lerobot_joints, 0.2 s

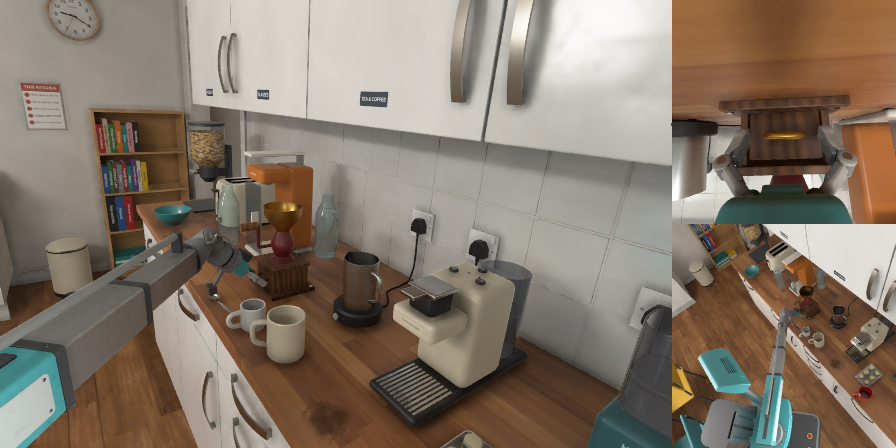R joints -92 172 172 -40 -60 59, 119 925 39, 53 52 -67, -70 71 0, 70. Torso joints 579. Camera 481 -9 531, -15 94 -31, 98 18 5
{"j1.pos": -92.4, "j2.pos": 171.9, "j3.pos": 171.9, "j4.pos": -39.6, "j5.pos": -60.1, "j6.pos": 58.8, "grip.pos": 100, "t1.pos": 579.1}

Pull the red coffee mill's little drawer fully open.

{"j1.pos": -92.4, "j2.pos": 172.0, "j3.pos": 172.0, "j4.pos": -39.6, "j5.pos": -60.1, "j6.pos": 58.7, "grip.pos": 50, "t1.pos": 579.1}
